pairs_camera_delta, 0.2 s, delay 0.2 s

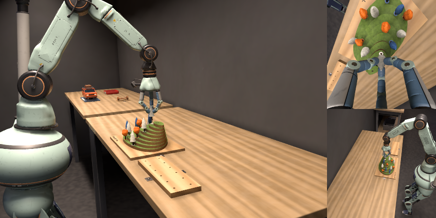R -55 5 1313, 4 98 19, 87 -13 47, 13, tips 0 -15 145, 12 7 145, -13 8 145. Base. Camera 397, -4 -98 -19

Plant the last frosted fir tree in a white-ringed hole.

position x=+0 y=+11 z=+1 grip=-13 thumb thumb_x=+0 thumb_y=+7 thumb_z=-3 index index_x=-10 index_y=-7 index_z=-6 middle middle_x=+10 middle_y=-6 middle_z=-5
